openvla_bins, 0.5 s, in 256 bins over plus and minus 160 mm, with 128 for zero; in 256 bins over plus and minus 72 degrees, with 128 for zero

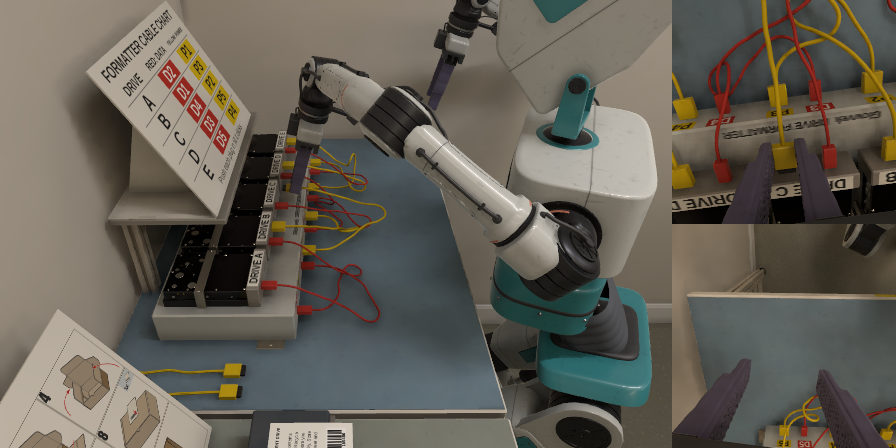R 241 -315 1276, -25 76 61, -14 59 -79, 70. L -89 -89 1139, -25 78 58, 0 59 -80, 23. Base. Camera 722, -1 -80 -60

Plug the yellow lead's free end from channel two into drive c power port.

128 128 128 128 128 128 139 125 135 133 128 128 128 0 128 128 128
